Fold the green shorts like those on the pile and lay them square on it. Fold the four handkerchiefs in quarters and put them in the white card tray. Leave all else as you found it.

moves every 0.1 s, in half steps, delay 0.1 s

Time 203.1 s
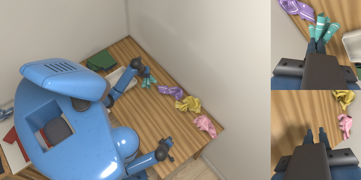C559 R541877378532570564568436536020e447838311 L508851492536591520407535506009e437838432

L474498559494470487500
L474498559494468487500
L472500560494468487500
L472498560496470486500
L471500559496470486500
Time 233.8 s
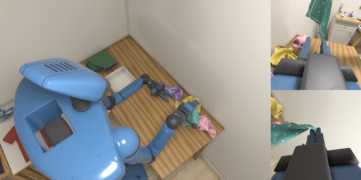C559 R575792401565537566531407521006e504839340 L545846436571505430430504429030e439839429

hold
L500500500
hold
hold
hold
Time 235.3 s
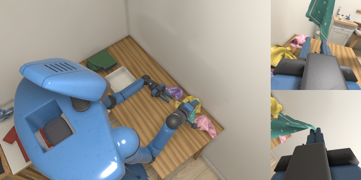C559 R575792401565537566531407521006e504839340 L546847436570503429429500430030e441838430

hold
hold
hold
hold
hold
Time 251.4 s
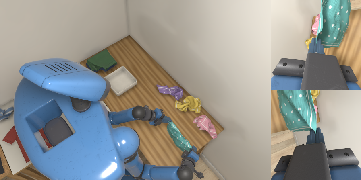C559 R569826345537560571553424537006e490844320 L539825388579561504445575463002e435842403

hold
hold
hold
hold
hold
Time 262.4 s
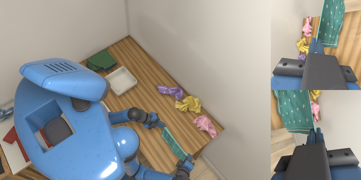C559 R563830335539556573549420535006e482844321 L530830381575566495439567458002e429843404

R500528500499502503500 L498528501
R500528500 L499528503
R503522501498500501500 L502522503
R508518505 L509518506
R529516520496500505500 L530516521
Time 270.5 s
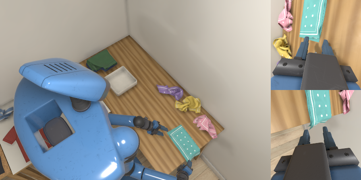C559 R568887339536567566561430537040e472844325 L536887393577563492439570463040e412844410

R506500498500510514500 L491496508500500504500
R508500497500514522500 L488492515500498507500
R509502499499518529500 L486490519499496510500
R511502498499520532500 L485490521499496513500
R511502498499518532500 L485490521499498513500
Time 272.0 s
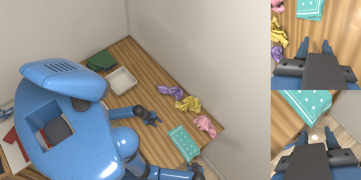C559 R576888337504584554600497496050e495843320 L524879408556583496424549456040e413845410

R510506508500520531500 L480494539500498512500
R508506509499518532500 L479494542499496513500
R508506509498518530500 L478496544499496513500
R511508510499520529500 L478496544500498512500
R511508510500520531500 L477496543500498512500
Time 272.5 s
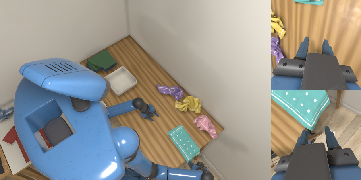C559 R579890339489584554594527478050e506840319 L519878419547588496421540454040e414845410

R509506511499518532500 L477496543500496512500
R509504511498518530500 L478496544500496512500
R511506510499520529500 L478496544499496513500
R512506511500520531500 L477496543499496513500
R510504512499520532500 L477496543500496512500
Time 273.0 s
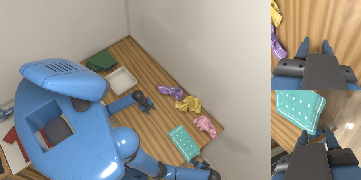C559 R582892342475578557576552461050e518835318 L513877431537593496418530451040e418844411

R509504511499520532500 L478494544500498512500
R511506510500518531500 L478494544500498512500
R512506511499518529500 L476496544499496513500
R512504511499518529500 L477496543499496513500
R510502508499516524500 L484496534501498509500
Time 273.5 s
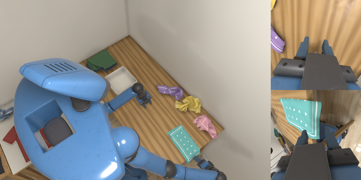C559 R585894346464569562548571449050e531827317 L506876444526596496417520448040e422844414

R508502505499512517500 L488496522502498506500
L493498511500498504500
R500498500
hold
hold
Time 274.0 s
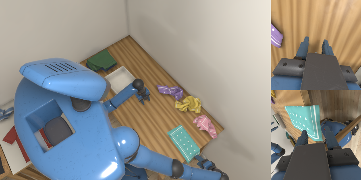C559 R586894347460564565534577445050e539821316 L503875449520598497417516447040e425844415

R500500500500500500530 L500498500
hold
hold
hold
hold
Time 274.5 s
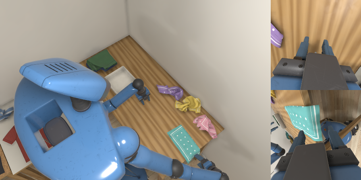C559 R586894347460564565534577445074e539821316 L503875449521598497417516447040e425844415

hold
R498500501
R498506504
R495512508501500502500
R491516513
R489520516504500502500
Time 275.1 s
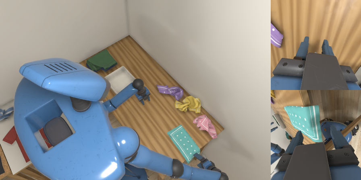C559 R586896348460564566533577446080e539821317 L503875449521598497417516447040e425844415

R488522519
R488520519503500501500
R486514523
R483506525
R480504525
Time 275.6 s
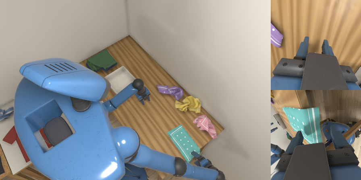C559 R583901353459562567532579448080e541819319 L503875449521598497417516447040e425844415

R481502526
R485500521
R490498514
R495498508 L500500500
hold
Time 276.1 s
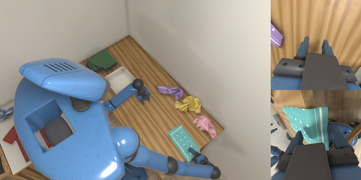C559 R578902359459562567532579447080e532827322 L503875449521598497417516447040e425844415

hold
hold
R498492501
R498484504
R498480504
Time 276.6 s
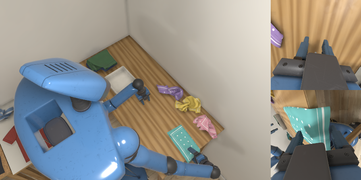C559 R578900360459562567532579447080e531827322 L503875449521598497417516447040e425844415

R501480502
R501480497
R503482493
R505482492
R506482491
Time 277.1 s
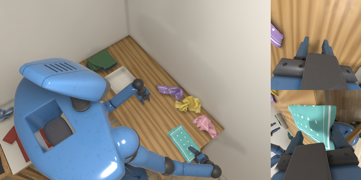C559 R578895359459562567532579447080e528830322 L503875449521598497417516447040e425844415

R505482492
R502482496
R498484501
R496486505
R496492505
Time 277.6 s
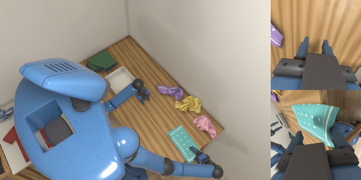C559 R579890358459562567532579447080e527830321 L503875449521598497417516447040e425844415

hold
hold
hold
R502496496
R505492492
R506488491
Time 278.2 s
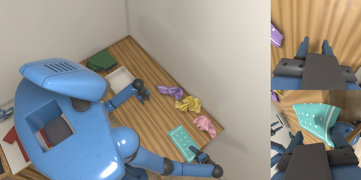C559 R579890359459562567532579448080e526831322 L503875449521598497417516447040e425844415

R506488491
hold
R501498497
hold
hold
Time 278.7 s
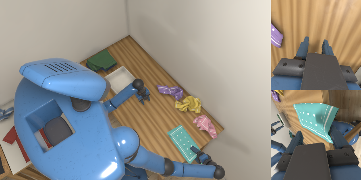C559 R580888357459562567532579448080e527830321 L503875449521598497417516447040e425844415

hold
R500500500500500500460
R500500500500500500460
R500500500500500500460
hold
R500498500500500500461
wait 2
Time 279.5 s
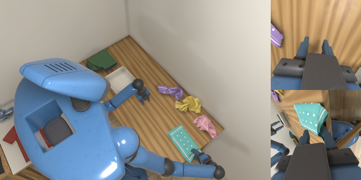C559 R580888357459562567532579448040e527830321 L503875449521598497417516447040e425844415

hold
R500502500
R501506497
R503510493
R505512490
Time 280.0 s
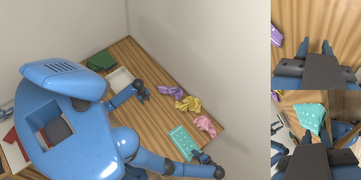C559 R580889357459562567532579447030e528830321 L503875449521598497417516447040e425844415

R507514489
R507516489
R505514490
hold
hold
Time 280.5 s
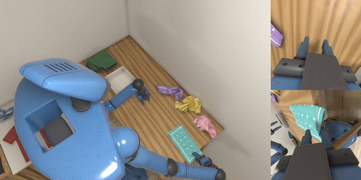C559 R582892354459561567532579448030e532827319 L503875449521598497417516447040e425844415

hold
R500500500
R500500500500500500470
R500500500
hold
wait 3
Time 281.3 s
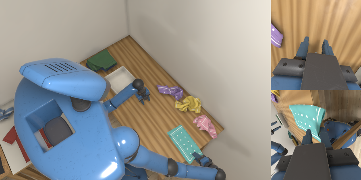C559 R582893354459562567532579448019e532827319 L503875449521598497417516447040e425844415

hold
hold
R500502500
R502508496
R502510496
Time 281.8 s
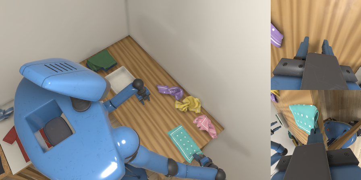C559 R582893354459561567532579448003e532826319 L503875449521598497417516447040e425844415

R501504497
hold
hold
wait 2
R499496503497500499500
R499492506495500496500
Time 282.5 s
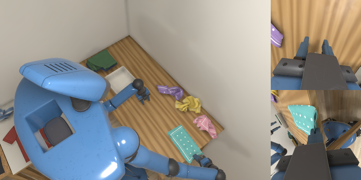C559 R582894353459562567532579448003e534825319 L503875449521598497417516447040e425844415

R495486508492500495500
R492482510490500495500
R493480511489500493500
R492480510491500494500
R494482509491500494500
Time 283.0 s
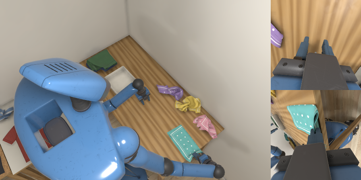C559 R581890355462569562536572441003e526831321 L503875449521598497417516447040e425844415

R493482511490500495500
R493480511490500495500
R494480509490500495500
R495484508491500494500
R496490505495500496500
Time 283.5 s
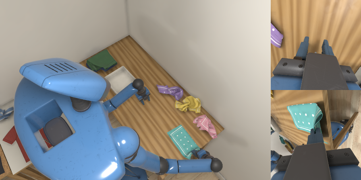C559 R580885358467577555540564434003e519835324 L503875449521598497417516447040e425844415

hold
R500498500
hold
hold
hold
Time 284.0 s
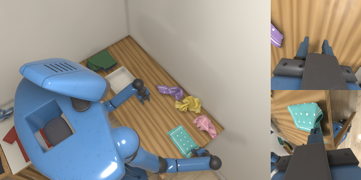C559 R579884359468578553541562433003e518835325 L503875449521598497417516447040e425844415

hold
R496496505495500496500
R495492510490500492500
R491488515487502487500
R487482517484502482500
R486482519481502481500
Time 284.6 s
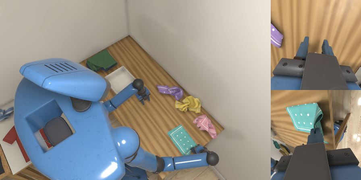C559 R577881362477586545546551427003e512838327 L503875449520598497417516447040e425844415

R487482520482502483500
R490482521483502485500
R488482519482502483500
R487486520482500483500
R486492523480502484500
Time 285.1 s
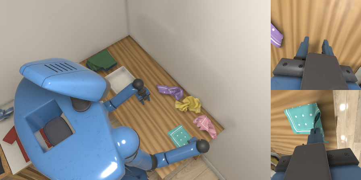C559 R574877367491595531551531420003e505840329 L503875449521598497417516447040e425844415

R486494523480502484500
R486494523481502486500
R488494522480502487500
R488494522479502485500
R486496523479504485500
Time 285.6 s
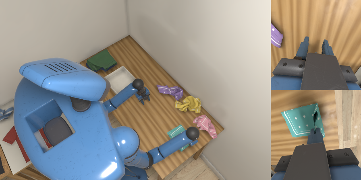C559 R571875373506599512552507415003e499841333 L503875449521598497417516447040e425844415

R486496523480504487500
R484500524480502487500
R484506524479502490500
R486508523477502491500
R486508523479502492500
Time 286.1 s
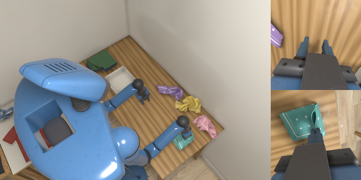C559 R567875380518598491549484414003e496842337 L503875449521598497417516447040e425844415

R488506519484502494500
R492504514488502496500
R497502507493500497500
R498500501
hold
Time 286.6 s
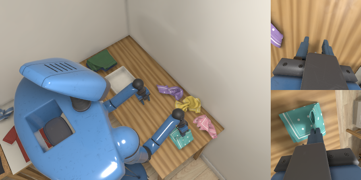C559 R564877384522595479547471417003e497841341 L503875449521598497417516447040e425844415

hold
hold
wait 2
R498502504497502499500
R495506508492502498500
R493510511488500496500
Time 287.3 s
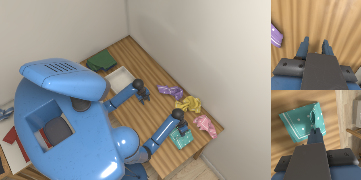C559 R564877384523595478546469417003e496841342 L503875449521598497417516447040e425844415

R491512515488500496500
R490514518487500494500
R490514518485500495500
R489512516485502495500
R489512516485502495500
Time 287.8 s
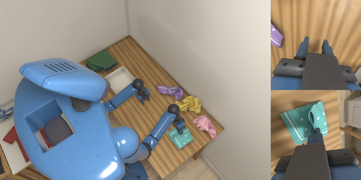C559 R562881389526590465544457422003e497840346 L503875449521598497417516447040e425844415

R491514515488500496500
R491514515488500496500
R491514515487500494500
R491516515488500496500
R491516515488500496500
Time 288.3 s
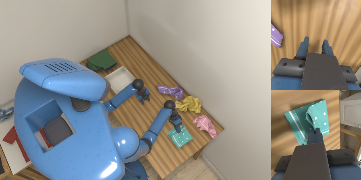C559 R559885393530583454541445428003e497837352 L503875449521598497417516447040e425844415

R492516514488500496500
R491518513488500496500
R491516513488500496500
R493512511491500496500
R494508509493500497500
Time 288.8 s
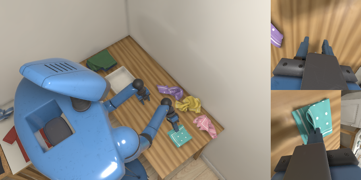C559 R557890397534575444539434435003e499834361 L503875449521598497417516447040e425844415

hold
hold
R500500500
hold
hold
R498502504
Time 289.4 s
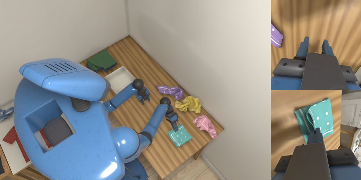C559 R556891398534574443538433436003e499833362 L503875449521598497417516447040e425844415

R496504505
R496502505
R496502505
R498500504
hold
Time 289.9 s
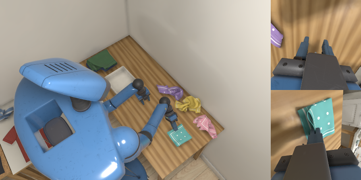C559 R555891399534574443538433436003e499833363 L503875449521598497417516447040e425844415

hold
hold
R500500500500500500531
hold
hold
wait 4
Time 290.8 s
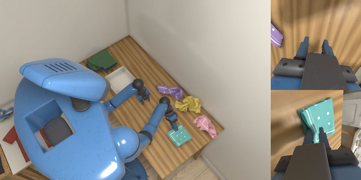C559 R555891399534575443538433436033e499833363 L503875449521598497417516447040e425844415

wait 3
R498500501
R496500505
R491496515
R480492532
R477484538
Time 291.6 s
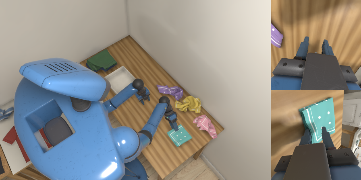C559 R554891401534574443538433436034e499832364 L503875449521598497417516447040e425844415

R483474530
R489474516
hold
R500498500
hold
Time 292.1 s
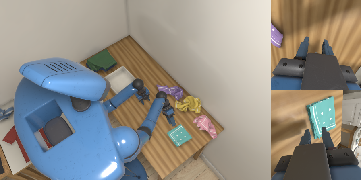C559 R550886407534574443538433436034e498830369 L503875449521598497417516447040e425844415

hold
R504490495507500500500
R506480487515500502500
R508472479525498506500
R512466474532498506500
